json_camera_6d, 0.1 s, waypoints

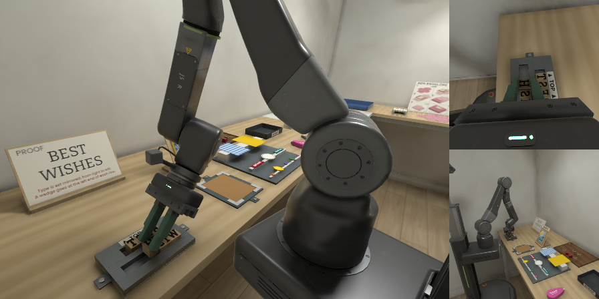R -145 175 444, -44 88 -19, -77 -26 58, 24. Base. Camera 380, 4 -93 -37
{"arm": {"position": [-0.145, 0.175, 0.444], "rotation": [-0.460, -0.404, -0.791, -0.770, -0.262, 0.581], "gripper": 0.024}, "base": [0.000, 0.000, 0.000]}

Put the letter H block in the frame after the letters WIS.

{"arm": {"position": [-0.145, 0.185, 0.447], "rotation": [-0.461, -0.404, -0.790, -0.770, -0.261, 0.582], "gripper": 0.018}, "base": [0.000, 0.000, 0.000]}
